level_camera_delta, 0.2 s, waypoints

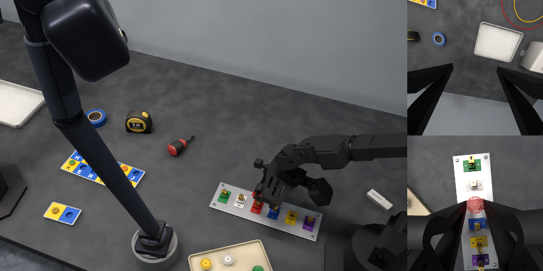R 128 822 600, -35 92 17, 40 -1 91, 25. L -484 592 974, -1 100 -3, -98 0 21, 66. Camera 1686, 0 72 69, 100 0 0

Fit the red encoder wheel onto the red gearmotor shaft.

R502505498500499500495 L500500500
